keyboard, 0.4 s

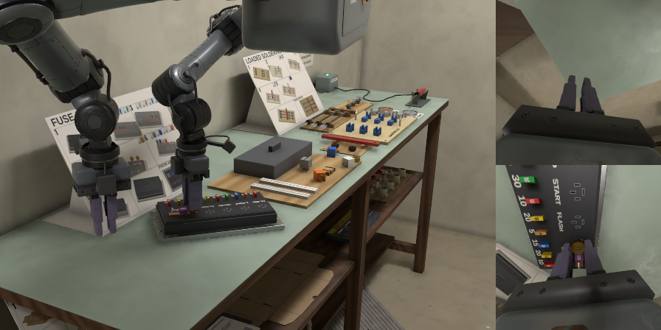R -124 574 1397, -1 100 1, 43 1 -90, 25. L -258 497 1092, 0 100 0, 91 0 41, 14. Base. Camera 649, 0 33 95, 100 -1 0

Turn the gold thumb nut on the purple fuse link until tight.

R> a1 e9 x25
